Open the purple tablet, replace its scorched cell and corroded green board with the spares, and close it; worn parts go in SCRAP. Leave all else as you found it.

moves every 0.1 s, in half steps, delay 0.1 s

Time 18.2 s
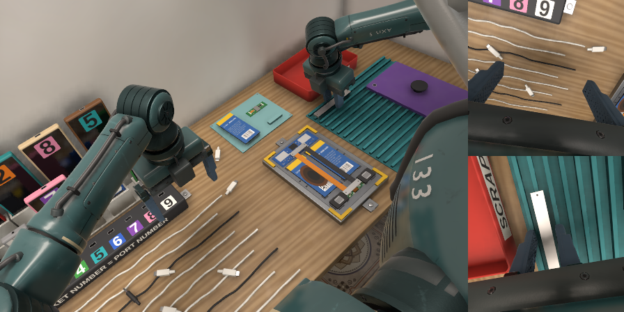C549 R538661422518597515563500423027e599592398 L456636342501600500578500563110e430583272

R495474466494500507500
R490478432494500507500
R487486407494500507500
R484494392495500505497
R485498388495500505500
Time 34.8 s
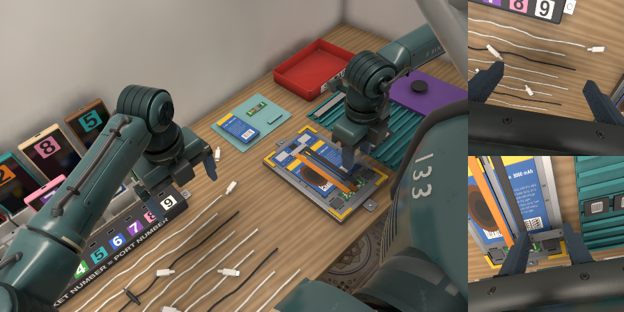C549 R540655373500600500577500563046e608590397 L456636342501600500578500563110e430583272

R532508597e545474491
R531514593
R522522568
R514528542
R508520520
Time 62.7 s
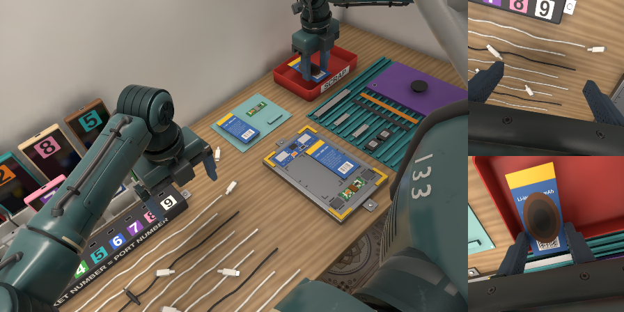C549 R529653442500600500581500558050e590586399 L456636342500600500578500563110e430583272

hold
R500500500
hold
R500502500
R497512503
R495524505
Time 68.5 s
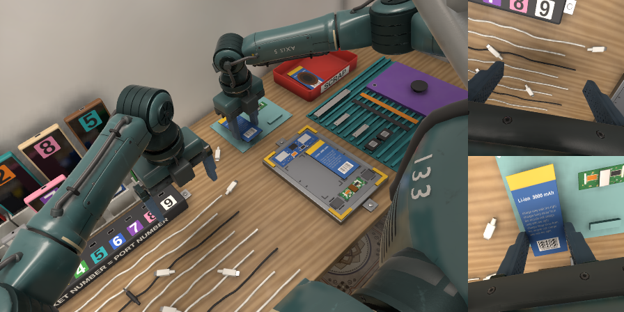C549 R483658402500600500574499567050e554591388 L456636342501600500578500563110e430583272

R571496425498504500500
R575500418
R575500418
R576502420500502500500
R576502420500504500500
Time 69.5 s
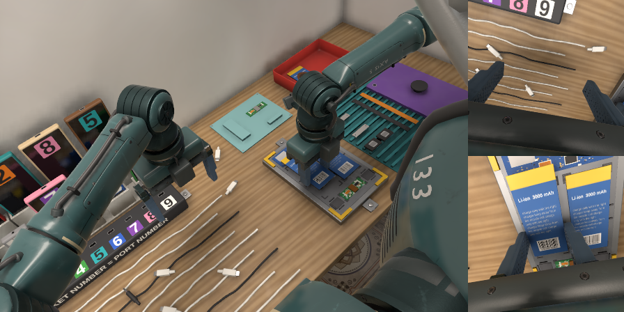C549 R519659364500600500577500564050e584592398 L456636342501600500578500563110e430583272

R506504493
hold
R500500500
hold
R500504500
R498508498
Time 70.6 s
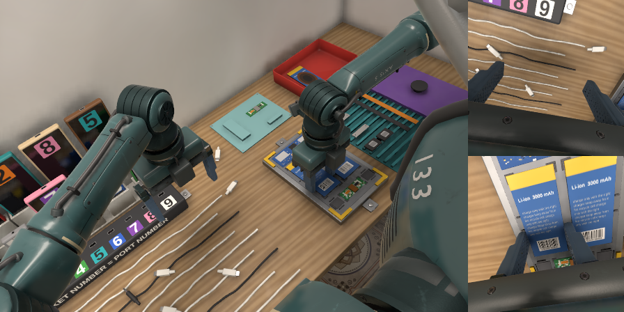C549 R519661363500600500578500563050e584593397 L456636342500600500578500563110e430583272

R502502498
R500504498
R500504500
hold
hold
R498504502500500500510
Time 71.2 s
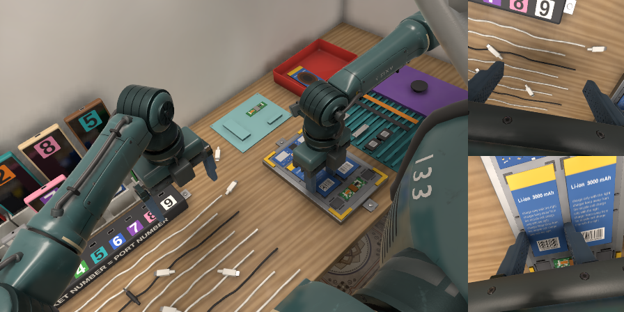C549 R520661362500600501578500563050e585593397 L456636342500600500578500563110e430583272

R498504502500500500504
R501500504497500505500
R503492503486500517500
R502488502478500526500
R503486503475500529500
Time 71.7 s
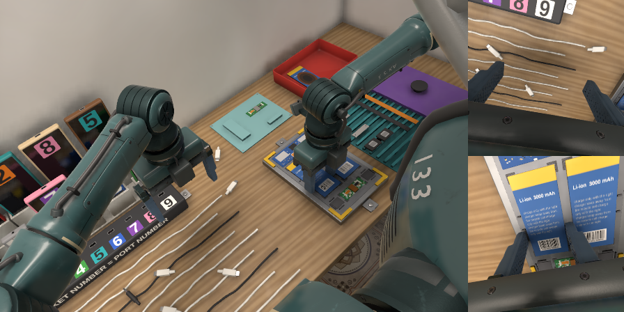C549 R519660362492600494577510563053e592594398 L456636342501600500578500563110e430583272

R502486502480500524500
R500490500491500512500
R498492500
R498490500503500497500
R507490495508500491500
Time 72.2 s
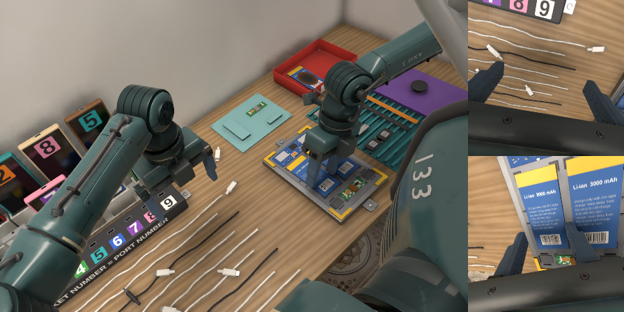C549 R519658362479596483574527561054e600594397 L456636342501600500578500563110e430583272

R525496489511500486500
R547500483514500483500
R562504479514500483500
R560506478514500483469
R549508482514500483500
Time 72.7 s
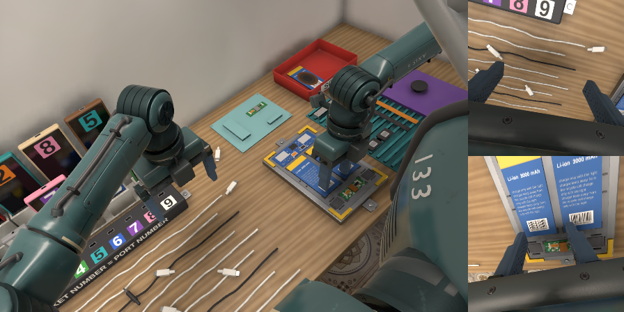C549 R529657359491599494577510563054e599592398 L456636342501600500578500563110e430583272

R531506488511500486500
hold
hold
R500500500
hold
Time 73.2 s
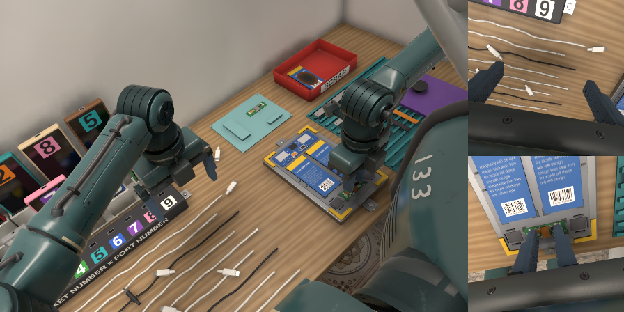C549 R535658357499600500577500563023e597593398 L456636342501600500578500563110e430583272

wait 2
R500510498500500498500
R498518498
R498518498
R500510500
hold
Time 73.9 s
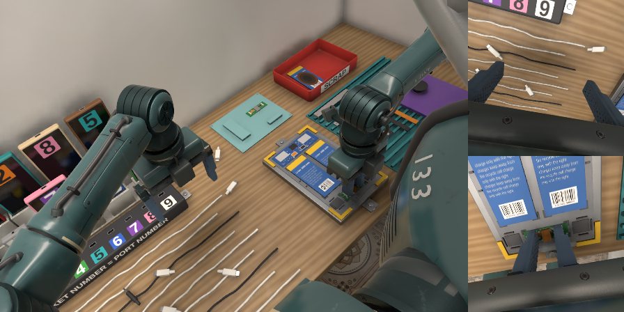C549 R534661356500600500577500563023e596594397 L456636342501600500578500563110e430583272

R500502500500500500486
hold
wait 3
R500502500500500500496
hold
hold
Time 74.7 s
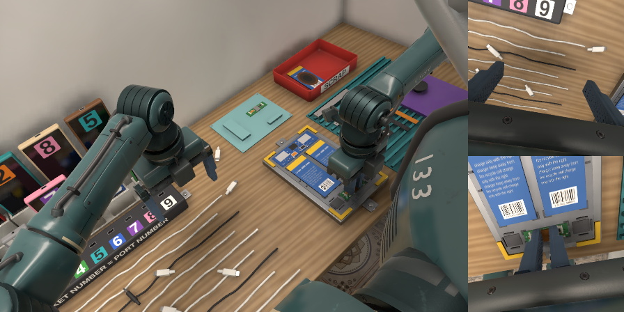C549 R534661356500600500577500563011e596594397 L456636342501600500578500563110e430583272

R500494500
R500486500
R500476500
R499468504
R502466519500504500500
R503464542500508500500
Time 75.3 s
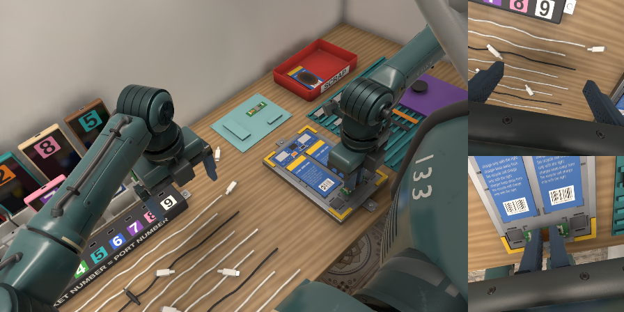C549 R534656357500600501577500563011e596593398 L456635342500600500578500563110e430583272

R505470571500510500500
R507480593500512500500
R506492608500512500500
R507498610500510500500
R507500608500510500500
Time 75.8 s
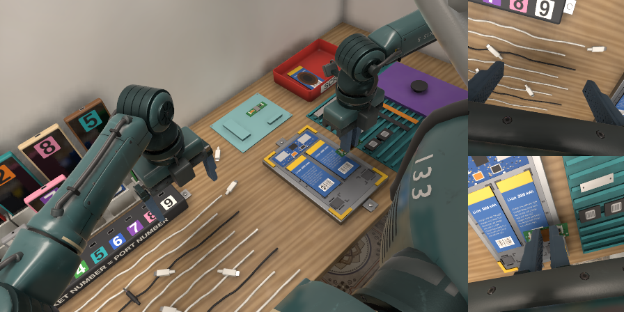C549 R536651378500600500583500555011e607586398 L456636342501600500578500563110e430583272

R507498610502510500500
R505500610502510500500
R506500608500510498500e504490501
R507500610500512498500e495486503
R507500610502512500500e489492504
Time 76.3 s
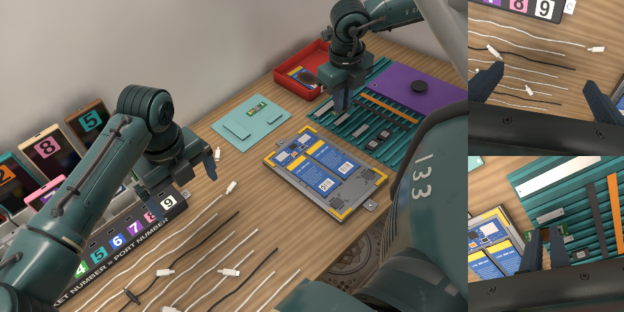C549 R538650406501600500588500548011e611583398 L456636342500600500578500563110e430583272

R507500608502510500500
R506500608502510500500
R506500608500510500500
R507500610500510500500
R507500610502510500500
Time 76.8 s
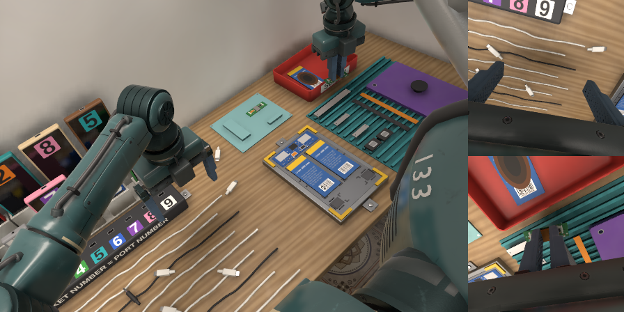C549 R540650435500600499592500539011e606583399 L456636342500600500578500563110e430583272

R506500606502512498500
R504504587502512498500
R503506560502510500500
R502506531
R500504510
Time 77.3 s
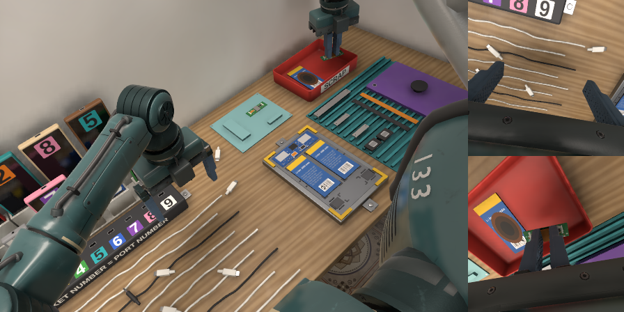C549 R542651456500600499595500530011e590584400 L456636342500600500578500563110e430583272

hold
hold
R500514498
R502530498
R500544500
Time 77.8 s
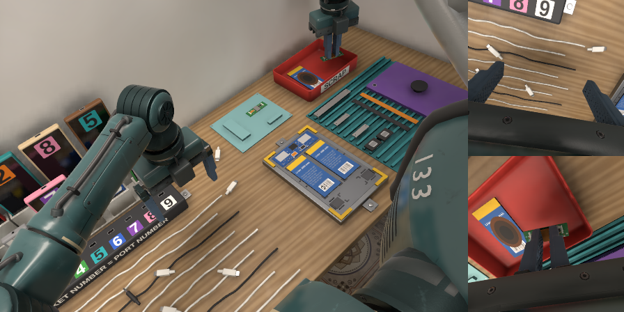C549 R542653457500600500595500530011e589585400 L456636342501600500578500563110e430583272

R500548500
R500540500
R500526500
R500514500
R500510500500502500510
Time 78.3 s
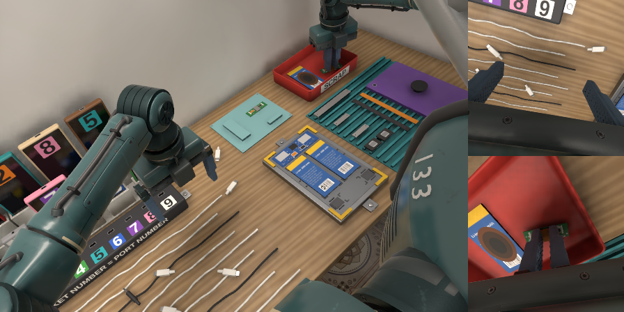C549 R542663457500600500595500530011e586590398 L456636342501600500578500563110e430583272

R500506500500500500506
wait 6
R502502500
hold
hold
R502456500500494500500
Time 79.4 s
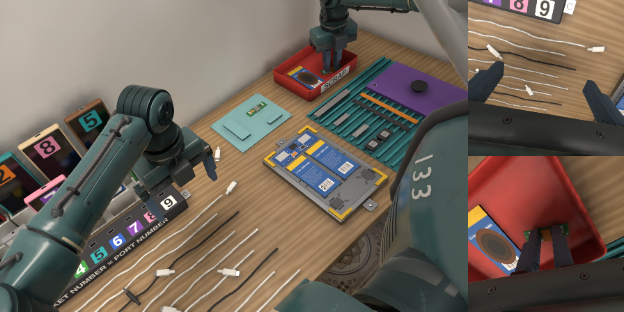C549 R542664457500600500595500530017e585590398 L456636342501600500578500563110e430583272

R495414497500488500500
R463416480500486500500
R429454458500484500505
R403482446500484500500
R400496444500484500500
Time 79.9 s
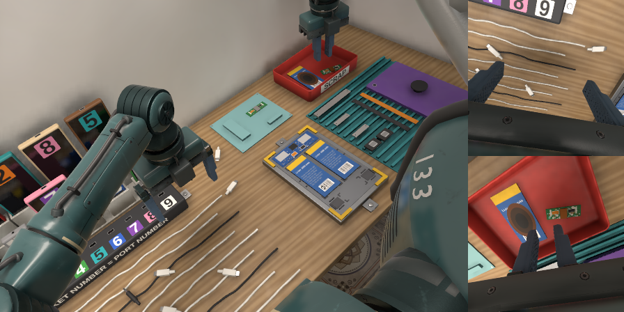C549 R530649450500600500591500542022e585584399 L456636342501600500578500563110e430583272

R400500444500484500500
R398502443500484500500
R400504444500484500500
R400512444500484500500
R403526446500484500500
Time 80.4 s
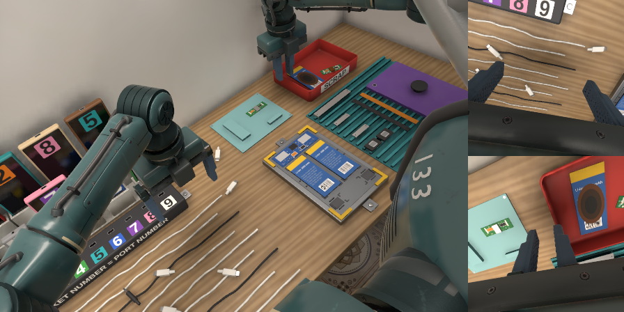C549 R504650435500600500584499554022e566585395 L456636342500600500578500563110e430583272

R410540450500484500500
R438546464500484500500
R467546481500486500500
R489530496500492502500
hold
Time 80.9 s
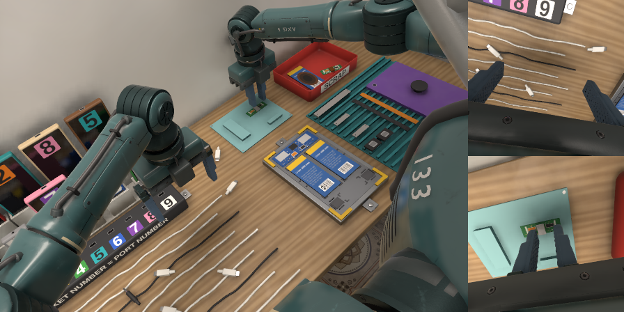C549 R490660428501600500577499564022e550589386 L456636342500600500578500563110e430583272

hold
hold
hold
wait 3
R495506497
R493514494500502500500
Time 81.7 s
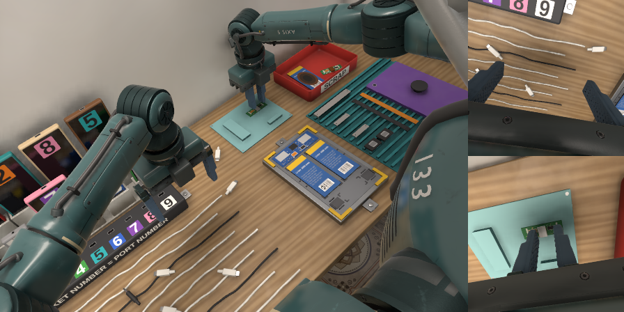C549 R490660428500600500577500564022e550590385 L456636342501600500578500563110e430583272

R493518494
R498514498
R500510500
R502506500
R500504500
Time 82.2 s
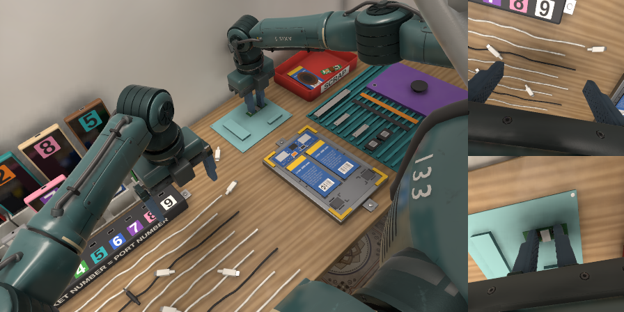C549 R489664427500600500577500564022e547591383 L456636342500600500578500563110e430583272

hold
hold
R500502500500502500486
hold
R500504500500500500500
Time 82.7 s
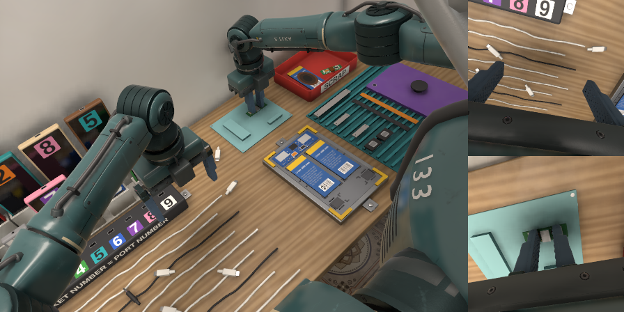C549 R489664427500600500578500563015e547591383 L456636342500600500578500563110e430583272

hold
hold
R500504498500500500497
R500504498500500500497
R500504498500500500504
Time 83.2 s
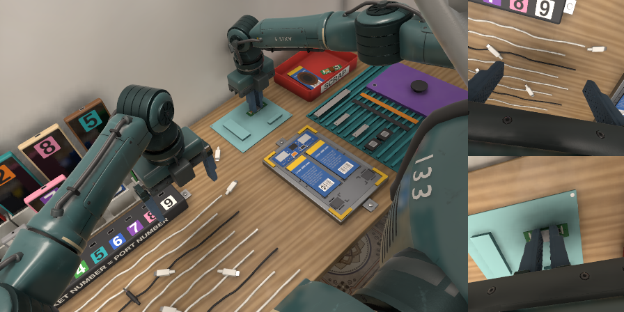C549 R489664427500600500578500563011e547591383 L456636342500600500578500563110e430583272

hold
hold
R500504500
hold
hold
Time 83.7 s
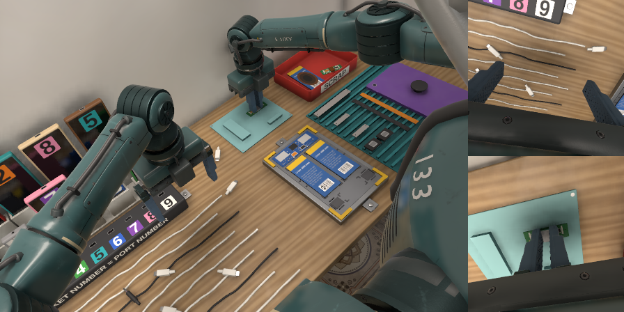C549 R489664427500600500578500563011e547591383 L456636342500600500578500563110e430583272

R500492500
R501482496
R510474484
R521474470
R529478461
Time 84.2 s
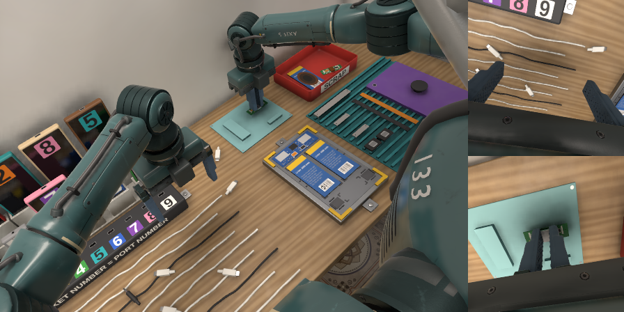C549 R490660425500600501577499563011e552590387 L456636342501600500578500563110e430583272

R536484444
R549492425
R558496410
R563500405
R562500403
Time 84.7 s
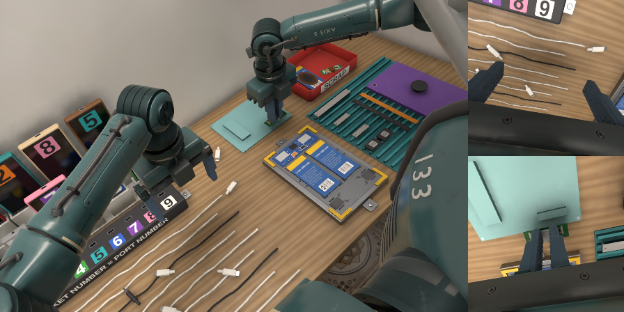C549 R502657407500600501578500563011e573588396 L456636342501600500578500563110e430583272

R561500405
R564500403
R564500403e546498504
R564502401e538498502
R562502403
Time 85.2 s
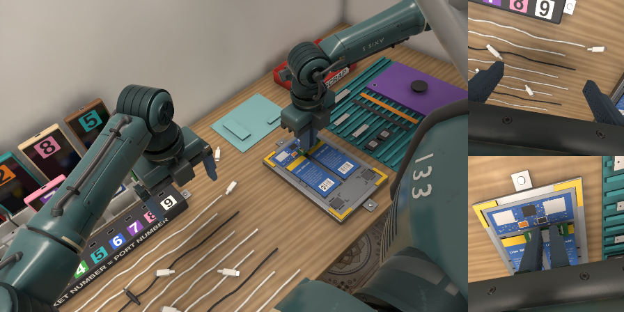C549 R519657380499600501578500563011e591588399 L456635342501600500578500563110e430583272

R562502403
R561500405
R552504421
R539512441
R521512468
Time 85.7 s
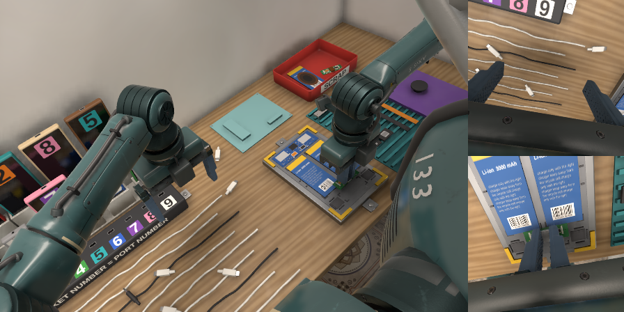C549 R533658359499600501578500563011e595590398 L456636342501600500578500563110e430583272

hold
R500502498
hold
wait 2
R500504500
R500508500
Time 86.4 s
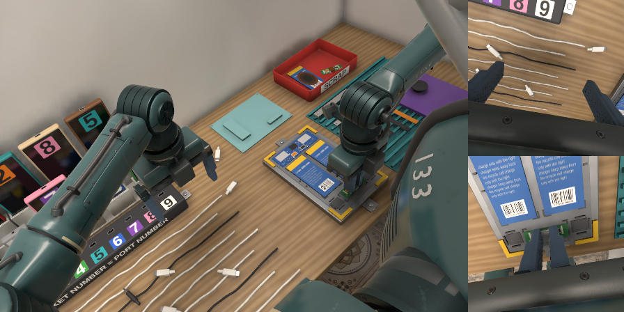C549 R534659356500600501578500563011e596592398 L456636342501600500578500563110e430583272

R500508500
R500506500
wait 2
R500502500
hold
R500502498500498500500
R498502498
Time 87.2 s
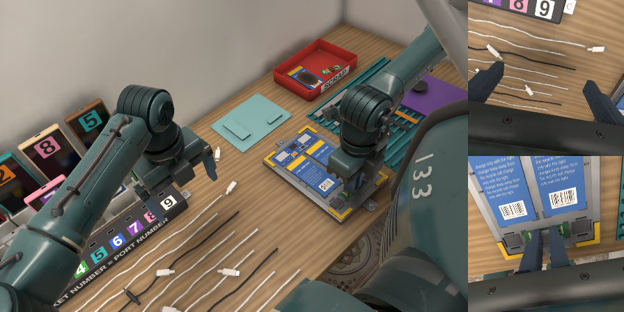C549 R534660356500600501577500563011e595593398 L456636342501600500578500563110e430583272

R498500498500498500500
hold
R500502498
R500506500500500500500
R500512502
R500520502
R500522502
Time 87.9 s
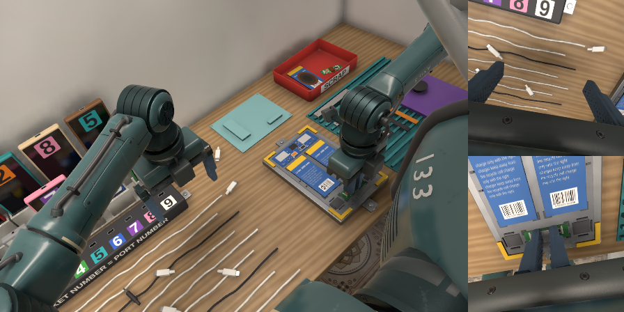C549 R534661356500600501577499564011e595593398 L456635342500600500578500563110e430583272

hold
R500516502
R500504502
R500498502
R500496502
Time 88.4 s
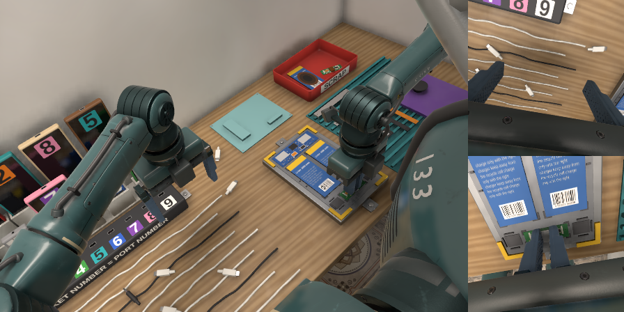C549 R534661356500600501577499564011e595593398 L456636342501600500578500563110e430583272

hold
hold
hold
R500496502500502500511
hold
R500498500500500500500
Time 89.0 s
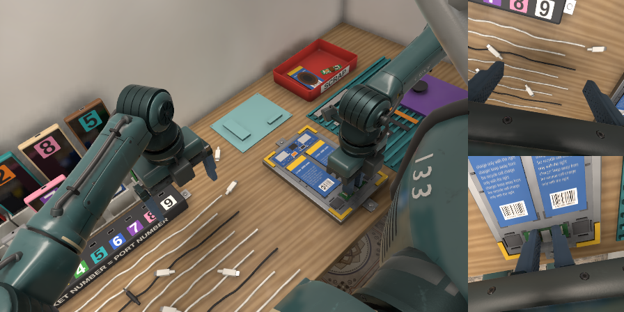C549 R534660357500600501577500563022e595593398 L456635342500600500578500563110e430583272

hold
R502496500
R503488503
R511482517
R524482540
R540488564
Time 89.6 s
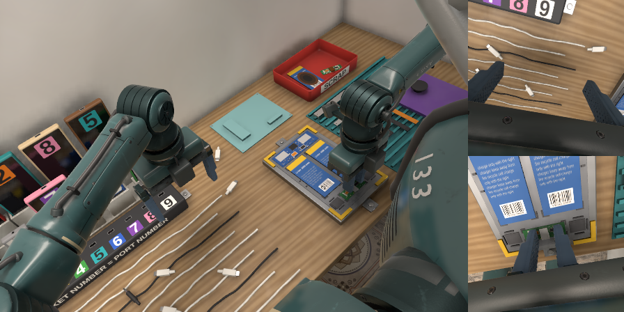C549 R536658359500600501577500564022e600590398 L456636342501600500578500563110e430583272

R551494578
R554498583
R553500585
R555502587
R555500586
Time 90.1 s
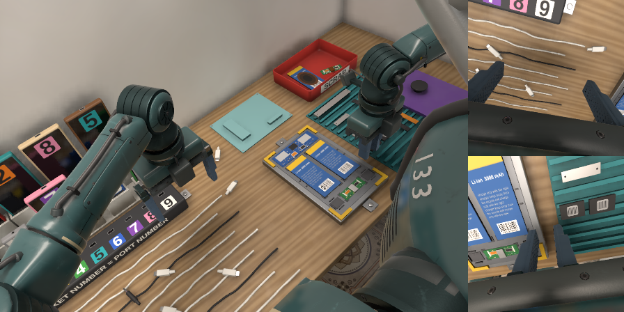C549 R548656377500600501577500564022e618584395 L456636342501600500578500563110e430583272

R555500587
R553502587
R548508574500500500500
R535516555
R520516531
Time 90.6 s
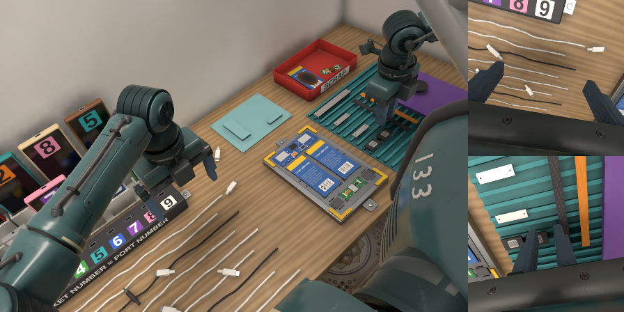C549 R562657399500600500577500564022e633580389 L456636342501600500578500563110e430583272

hold
R502502502
hold
hold
R489504512
R480508524e474500515
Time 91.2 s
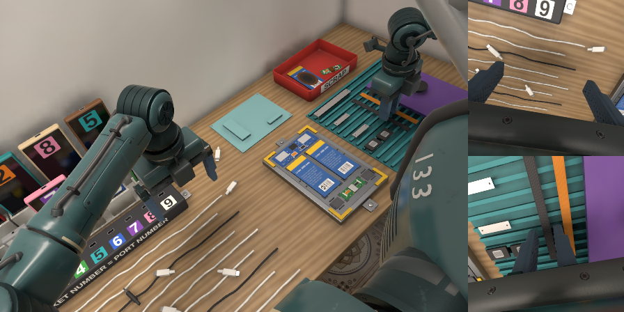C549 R564659403500600500577500564022e634580388 L456636342501600500578500563110e430583272

R482510525
R490512516
R495510505
R498508502
hold
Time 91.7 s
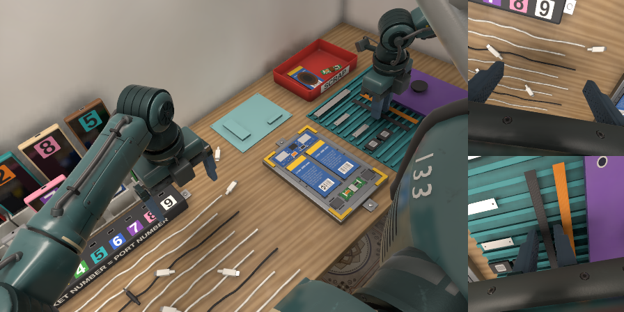C549 R561662407500600500577500564022e630581391 L456636342500600500578500563110e430583272

hold
R500500500500500500486
hold
hold
hold
